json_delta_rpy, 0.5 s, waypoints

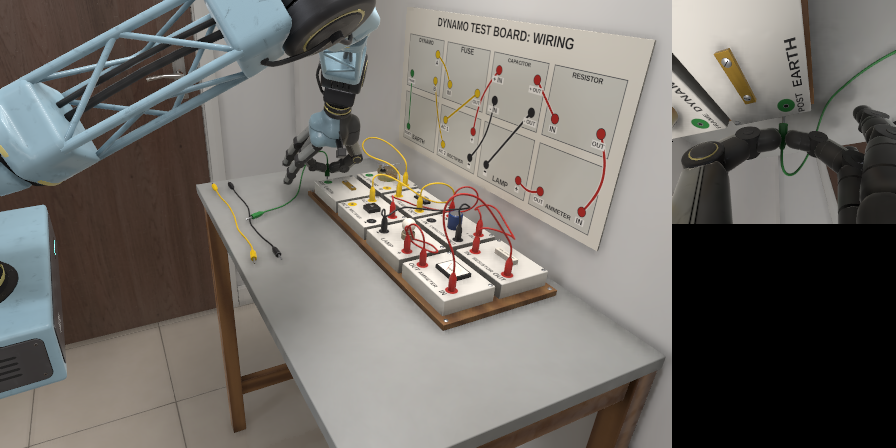R 758 375 61, 6 41 -91, -94 33 8, 4, tips 0 -16 158, 30 94 176, 0 11 160, -30 94 177. Camera 241 -652 503, 42 79 -46, 89 -47 0

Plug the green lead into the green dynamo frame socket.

{"arm": {"position": {"x": -5.8, "y": -18.0, "z": 8.6}, "rotation": {"roll": -3.0, "pitch": 1.0, "yaw": -0.1}, "grip": 0.00, "thumb": {"thumb_x": 0.0, "thumb_y": 5.0, "thumb_z": -3.0}, "index": {"index_x": 0.0, "index_y": 0.8, "index_z": 0.2}, "middle": {"middle_x": 0.0, "middle_y": -8.0, "middle_z": -4.1}, "ring": {"ring_x": 0.0, "ring_y": -0.3, "ring_z": 0.0}}}
